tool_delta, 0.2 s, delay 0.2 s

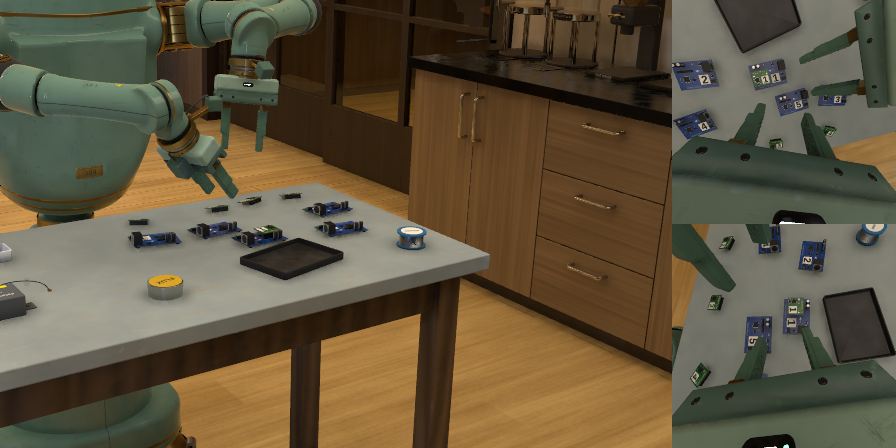R -191 488 1684, 44 78 45, 77 -7 -63, 49. L -158 424 1758, -5 98 -21, -97 -10 -20, 51. Camera 594, 1 31 95, 100 -3 0

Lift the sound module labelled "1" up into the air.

R496527537490510522500 L500500500
